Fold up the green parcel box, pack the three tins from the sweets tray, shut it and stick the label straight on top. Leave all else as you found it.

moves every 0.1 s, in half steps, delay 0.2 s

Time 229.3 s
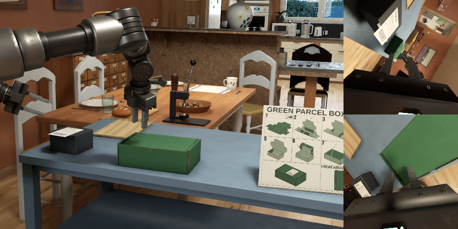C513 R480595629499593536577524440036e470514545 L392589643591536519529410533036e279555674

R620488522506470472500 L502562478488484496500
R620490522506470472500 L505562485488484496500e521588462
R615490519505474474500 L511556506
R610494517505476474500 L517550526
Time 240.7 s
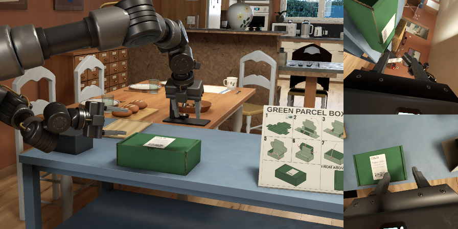C513 R515583608513589544596500471060e480507522 L466587602588515545506402520060e369583621

hold
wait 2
R500500500
hold
R501500502
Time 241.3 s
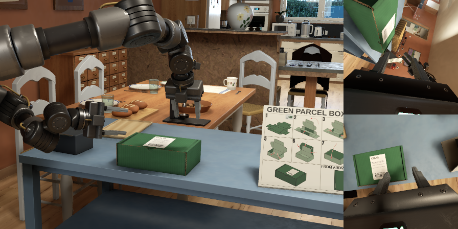C513 R515583608513589544596500471060e480507522 L466587602588515545506402520060e369583621

hold
hold
hold
hold
hold
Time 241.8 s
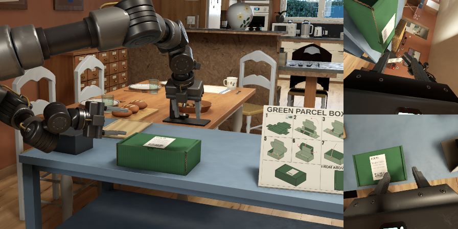C513 R515583609513589544596500471060e480507522 L466587602588515545506402520060e369583621

hold
hold
hold
hold
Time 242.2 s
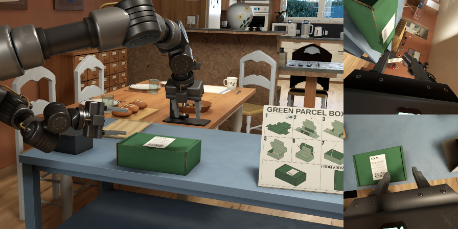C513 R515583609513589544596500471060e480507522 L466587602588515545506402520060e369583621

hold
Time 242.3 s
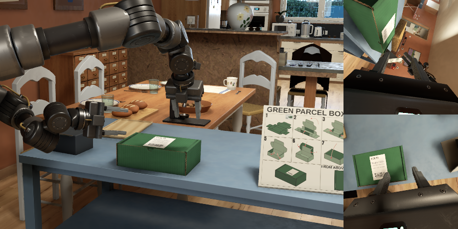C513 R515583609513589544596500471060e480507522 L466587602588515545506402520060e369583621

hold
hold
hold
hold
hold
R498500501
done
